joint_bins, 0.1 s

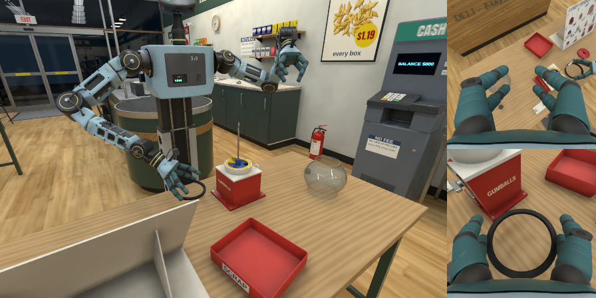R joints 10 61 -55 109 41 -13 94, 436 -158 85, 56 57 -60, 72 -70 0, 112, tips 19 -68 130, 19 68 130, -19 70 129, -19 -70 130. L joints 37 56 -4 118 -102 88 -89, 513 260 462, 60 -42 -68, -57 -82 0, 40, tips 19 28 131, 19 -28 131, -19 -28 131, -19 28 131. Torso joints 772. Base. Camera 1100 -418 519, -78 49 -38, 53 85 -1

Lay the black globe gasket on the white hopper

132 133 133 141 132 117 132 255 128 128 128 128 128 128 128 128 128 128 128 128 128 128 128 128 128 128 128 90 128 128 128 128 128 128 128 128 128 128 128 128 128 128 128 128
